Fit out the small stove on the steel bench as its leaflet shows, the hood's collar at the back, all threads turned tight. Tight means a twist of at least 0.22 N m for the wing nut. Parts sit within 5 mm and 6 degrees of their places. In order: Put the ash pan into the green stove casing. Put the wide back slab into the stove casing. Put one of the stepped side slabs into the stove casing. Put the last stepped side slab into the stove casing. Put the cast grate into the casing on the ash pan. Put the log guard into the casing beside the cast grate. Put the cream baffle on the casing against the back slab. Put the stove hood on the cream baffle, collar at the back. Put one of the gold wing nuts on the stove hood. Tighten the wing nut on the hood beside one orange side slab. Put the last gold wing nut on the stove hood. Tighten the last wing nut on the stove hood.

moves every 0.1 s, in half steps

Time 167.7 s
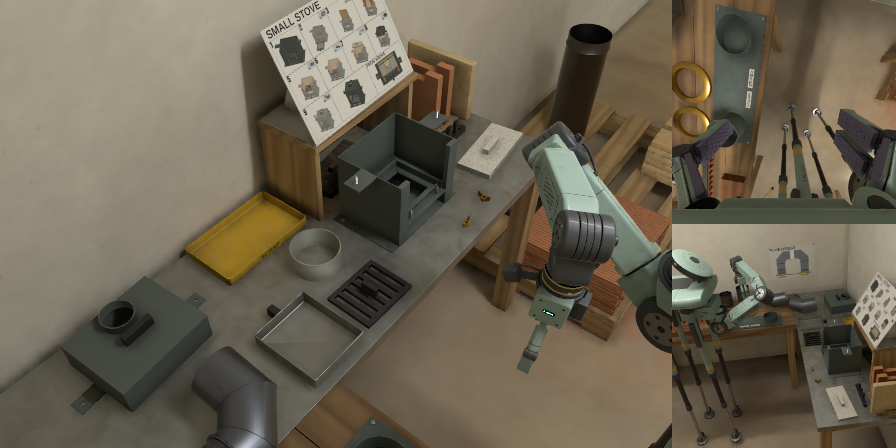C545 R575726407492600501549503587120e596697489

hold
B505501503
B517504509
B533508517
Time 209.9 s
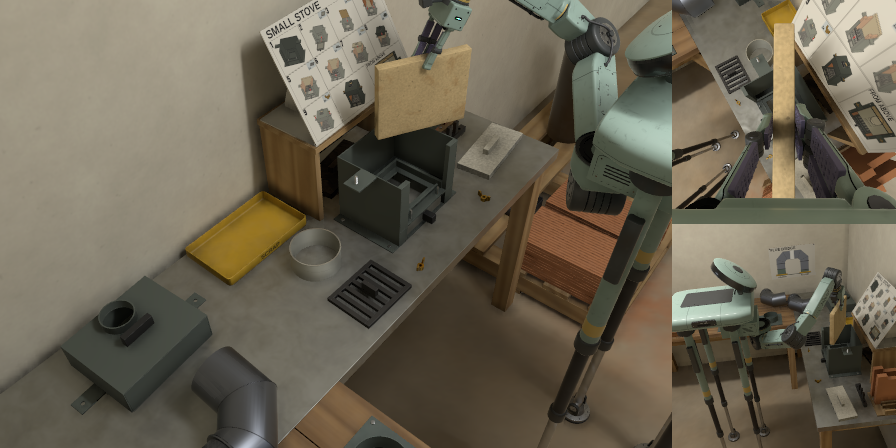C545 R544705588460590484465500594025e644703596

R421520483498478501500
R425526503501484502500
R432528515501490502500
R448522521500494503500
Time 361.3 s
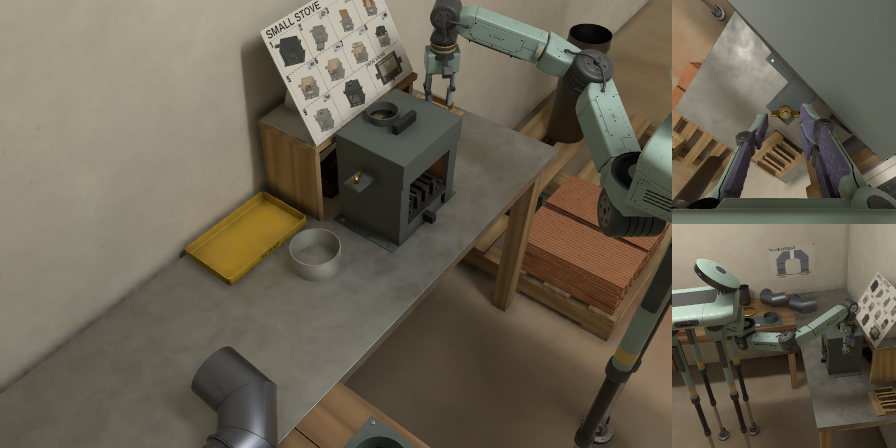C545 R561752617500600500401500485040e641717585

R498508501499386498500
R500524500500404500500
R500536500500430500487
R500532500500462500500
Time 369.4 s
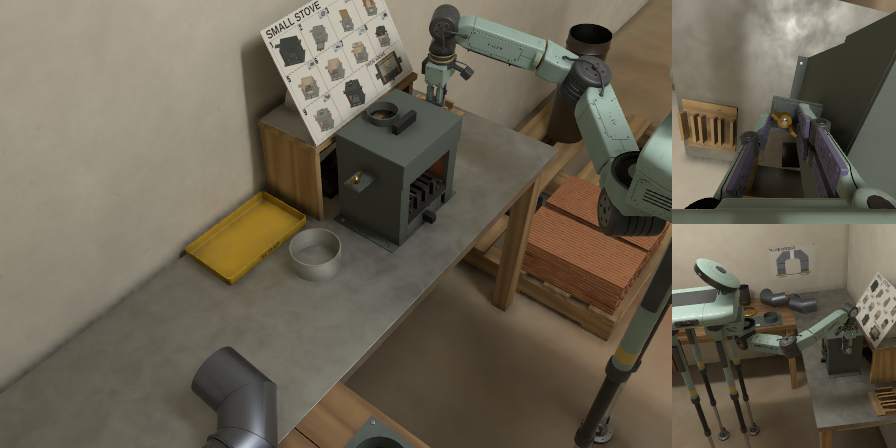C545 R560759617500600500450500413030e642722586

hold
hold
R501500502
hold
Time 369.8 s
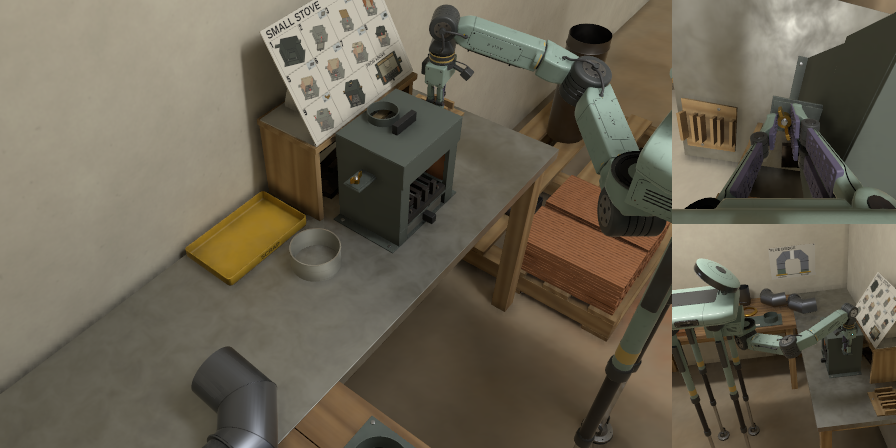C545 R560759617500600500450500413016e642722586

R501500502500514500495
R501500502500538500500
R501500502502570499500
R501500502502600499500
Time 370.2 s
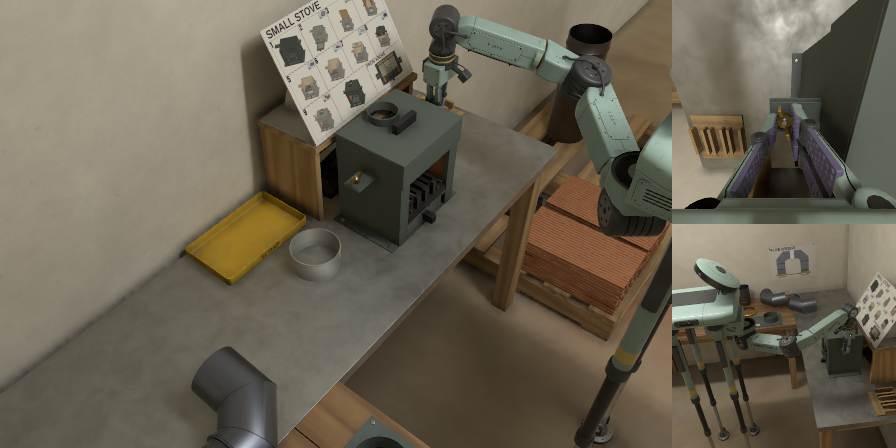C545 R560759617500600500429500429015e642722586

R503500500500618500500
R503500500500624500500
R503500500500624500500
R503500500500626500500
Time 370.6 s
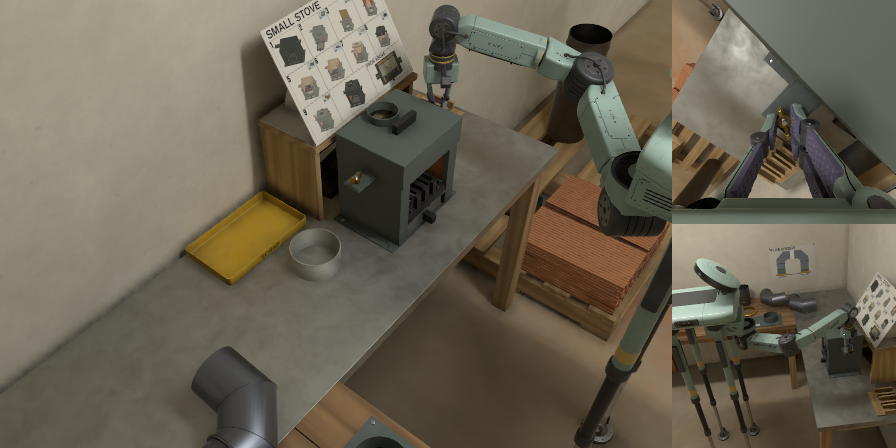C545 R560759617500600500400500508015e643719585

R503500500499626498500e502478493
R503500500499626498500
R503500500502628499500
R503500500502628499500
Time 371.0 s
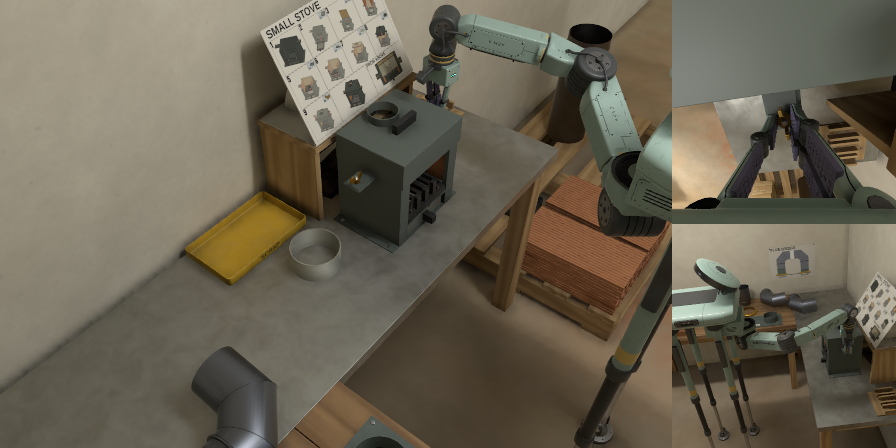C545 R560759617500600500444500583015e643715584

R503500500502624499500
R501500502500624497500
R501500502499624498500
R501500502502626499500
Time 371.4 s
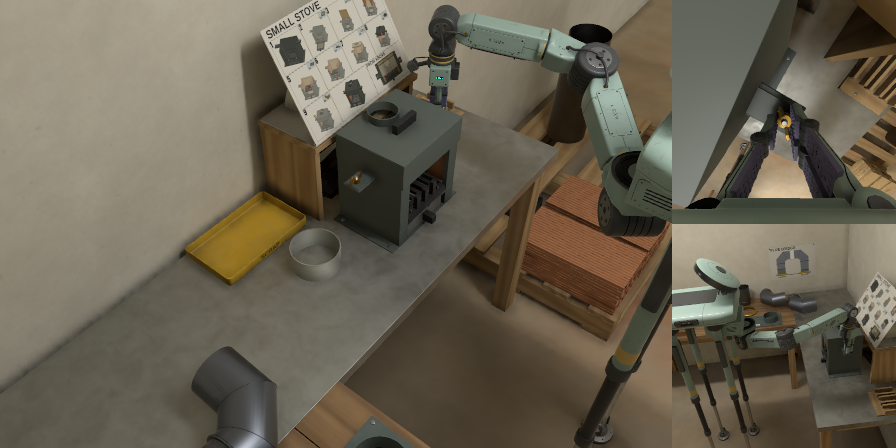C545 R560759617500600499529501596015e643711583

R501500502502626499500
R501500502502628499500e500494497
R501500502502626499500
R501500502502626499500
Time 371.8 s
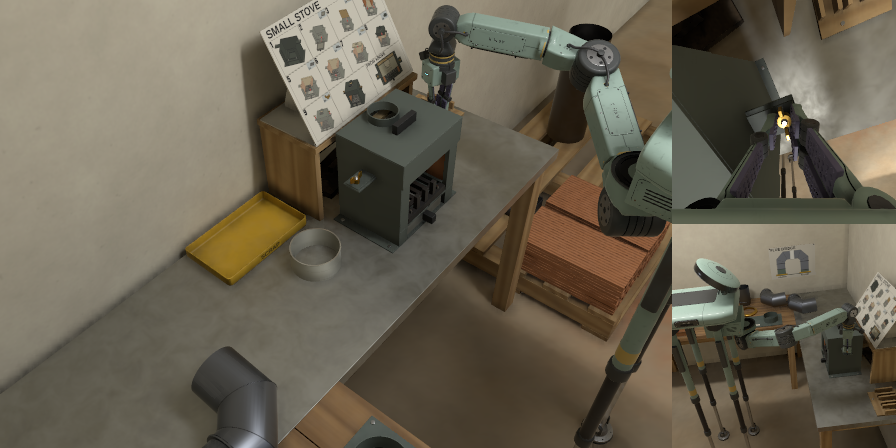C545 R560759617500600500593500536015e643709582

R501500502502626499500e498502501
R501500502500628500500
R501500502500626500500e498504501
R501500502500624500500e498504501
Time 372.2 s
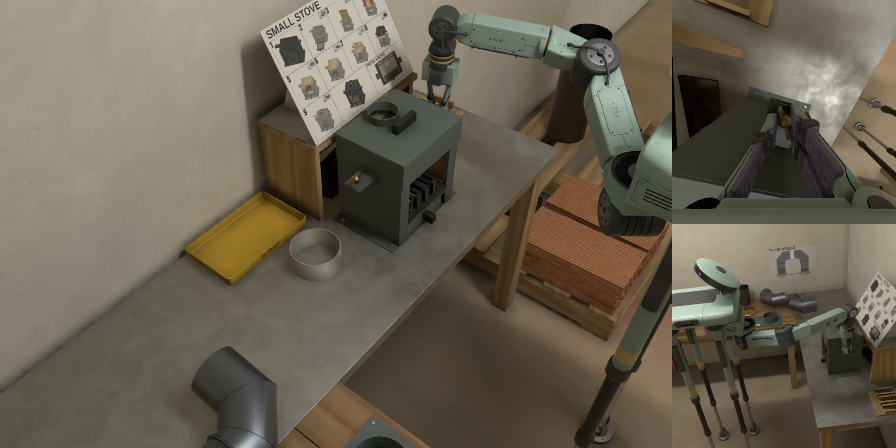C545 R560759617500600500587500450015e643709582

R501500502500624500500
R501500502499622498500
R501500502499610498500
R501500502502588499500
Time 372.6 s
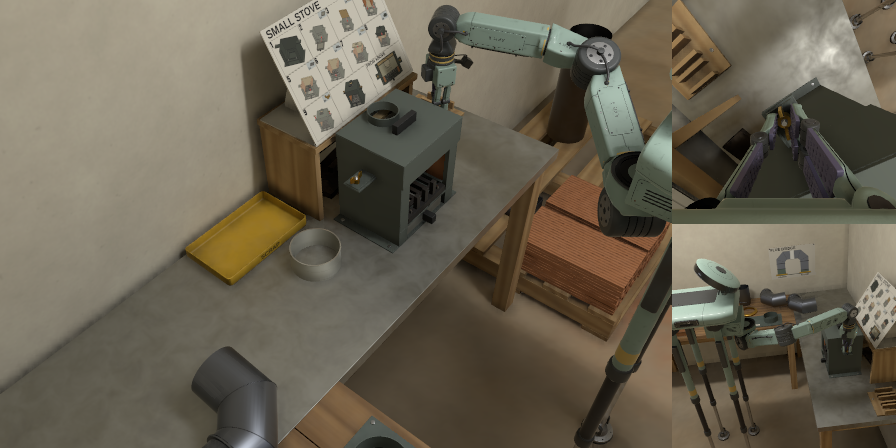C545 R560759617500600499518499402015e642707581

R501500502502558499500
hold
hold
R501500502500500500500
hold
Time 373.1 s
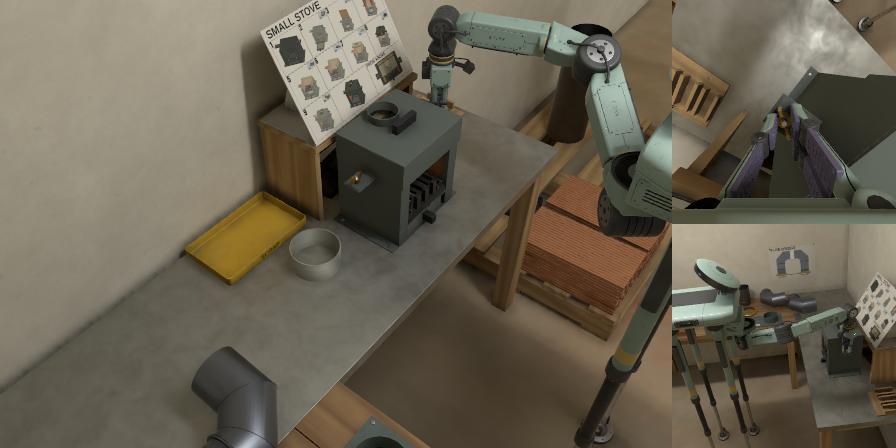C545 R560759617500600500493500400015e642705580

R501500502500500500514
hold
hold
hold
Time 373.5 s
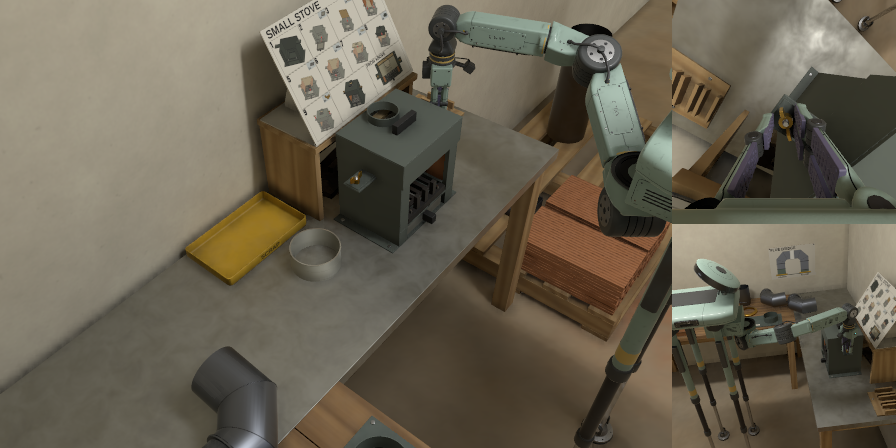C545 R560759617500600500492500400029e642705580

hold
hold
R500492500500486500510
R500476500500462500500
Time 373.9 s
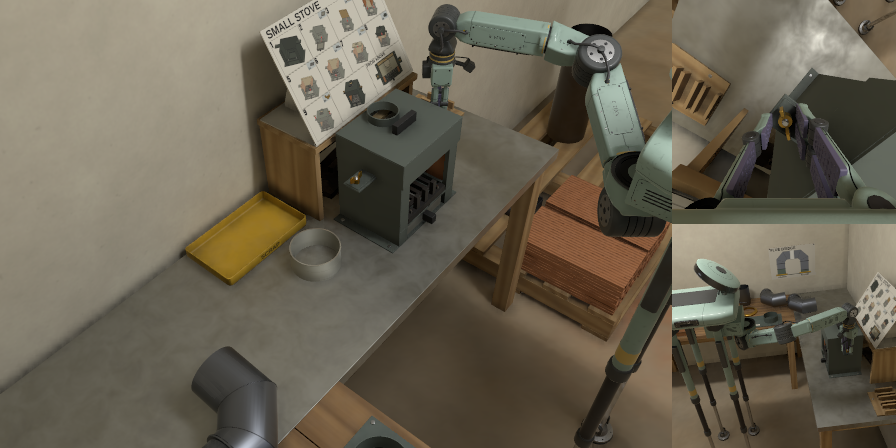C545 R560758617500600500500500400032e642705580

R499466498500432500500
R499468498500402500500
R500480500500382500500
R500492500500378500500
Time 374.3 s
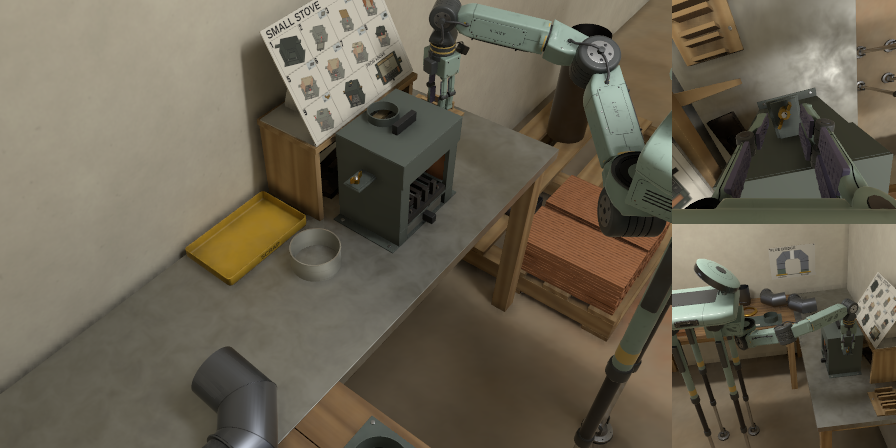C545 R560752617500600500566500425040e642706580

R500498500500376500500
R500500500500376500500
R502500499500378500500
R500502497500376500500
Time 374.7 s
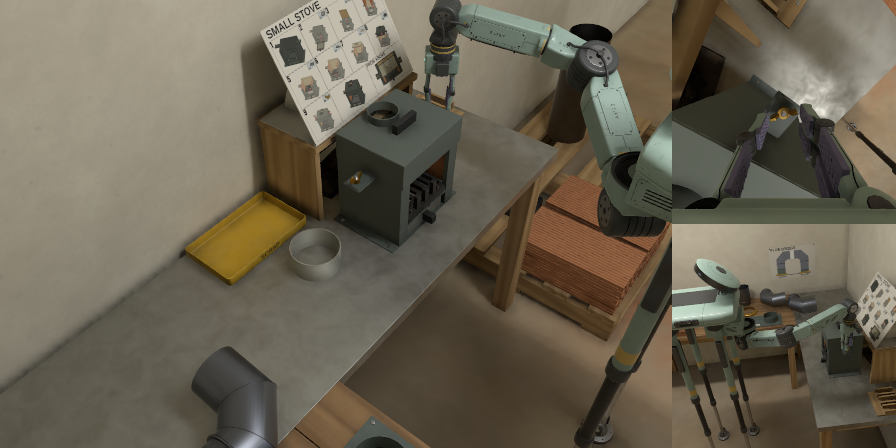C545 R560752617500600500600500504040e642710582

R500502500500376500500
R500500500500378500500
R500500500500376500500
R502500499500376500500
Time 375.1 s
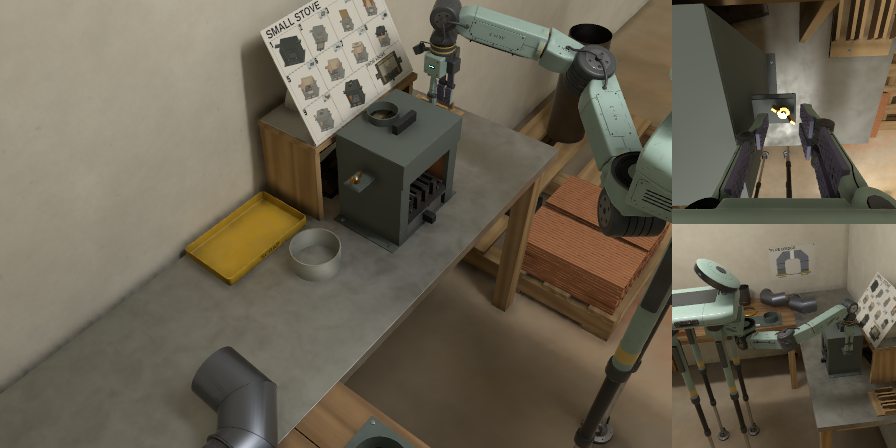C545 R561752617500600500560500580040e642714583

R500500500500376500500
R501500502500374500500
R501500502499376498500
R500500500500376500500
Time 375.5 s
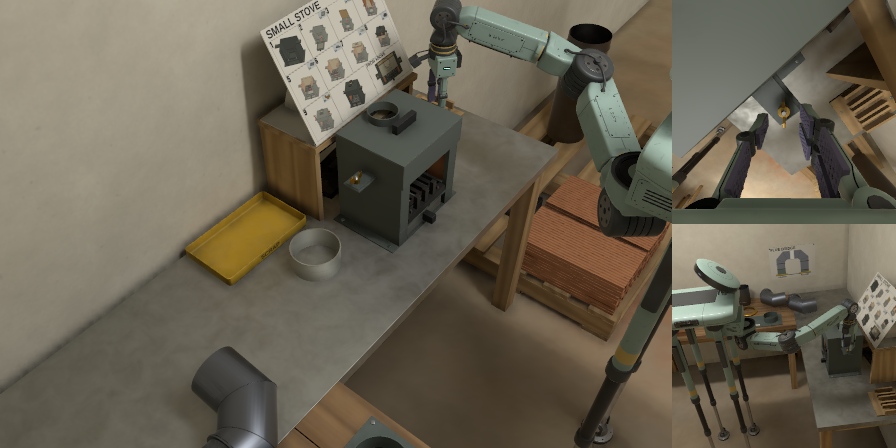C545 R561752617500600500474500597040e641717584

R500500500500378500500e500498500
R500500500500376500500
R500500500500376500500
R498502501500376500500
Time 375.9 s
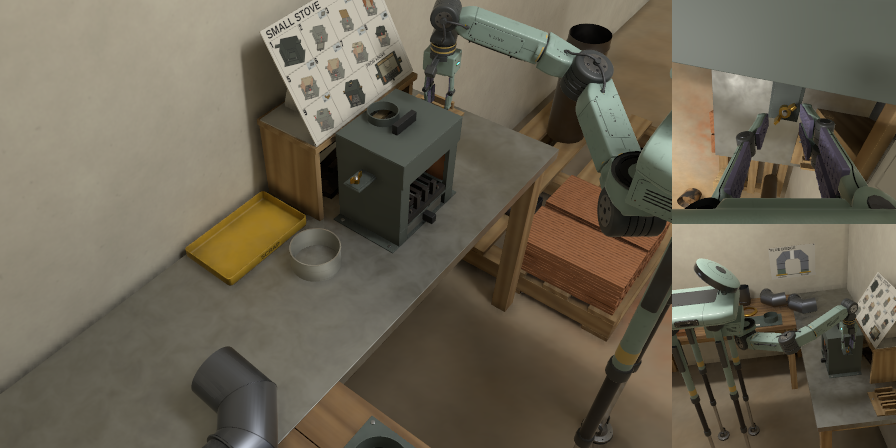C545 R561752617500600500409500541040e641718585

R498500501500376500500e499496498
R498500501500374500500e498486497
R500500500500376500500
R500504500500378500500
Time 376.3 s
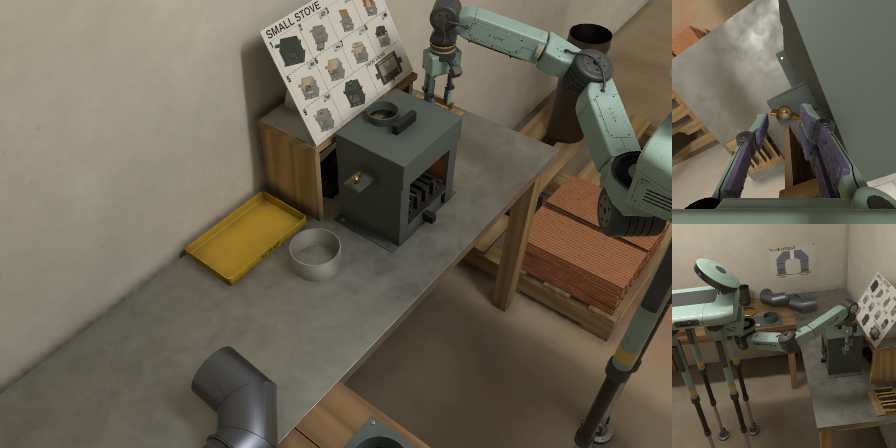C545 R560753617500600500411500454040e641717585

R500516500500390500500
R500532500499412498500
R500536500499446498487
R500526500500474500500
